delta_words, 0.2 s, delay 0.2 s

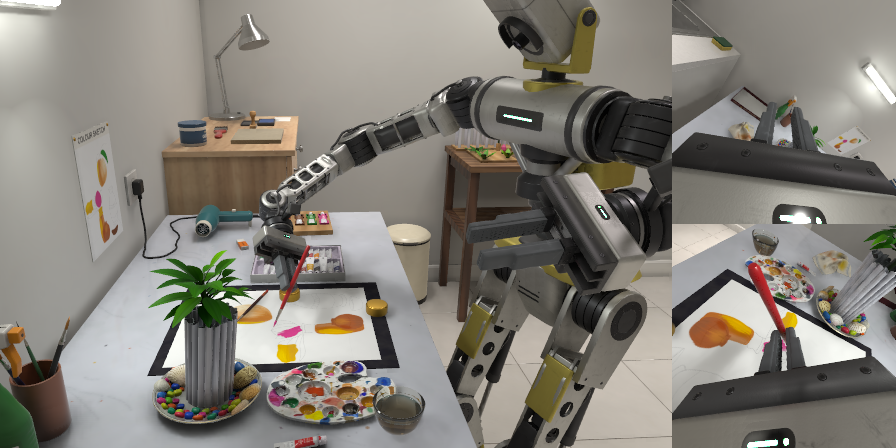R -97 477 973, 22 53 -82, -73 -47 -50, 8. L 140 186 462, -99 10 -13, -16 -47 87, 22. Base. Camera 572, 0 34 94, 100 0 0

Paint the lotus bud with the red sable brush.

R right 1 up 14 away 1 close 8 L right 0 B500500500
